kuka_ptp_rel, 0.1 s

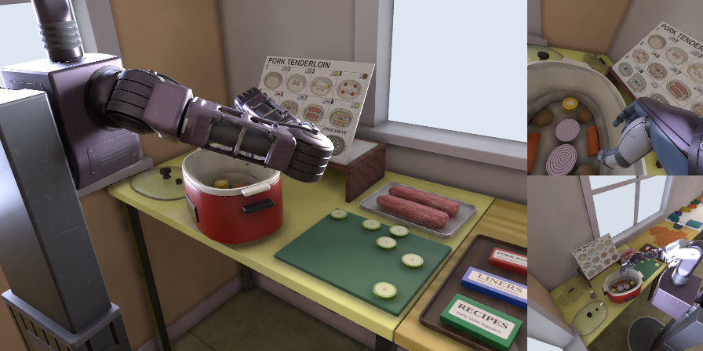R joints 48 54 -58 127 51 -70 48, 437 -107 191, -10 14 -98, 93 36 -5, 26, tips 13 12 105, 13 65 105, 5 37 62, -8 34 56, -18 33 50. Torso joints 802. Base. Camera -389 -758 628, 73 54 -43, 56 -82 -8

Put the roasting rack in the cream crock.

PTP_REL {A1 2.84, A2 0.18, A3 -1.73, A4 -0.50, A5 0.46, A6 -0.99, A7 2.13}
GRIP(21.2)
SET_thumb({thumb_x -1.0, thumb_y -3.3, thumb_z 0.2})
SET_index({index_x -1.0, index_y 2.8, index_z 0.1})
SET_middle({middle_x -1.0, middle_y 0.0, middle_z 2.0})
SET_ring({ring_x 0.0, ring_y 1.0, ring_z 2.0})
SET_little({little_x 1.0, little_y 0.0, little_z 1.0})
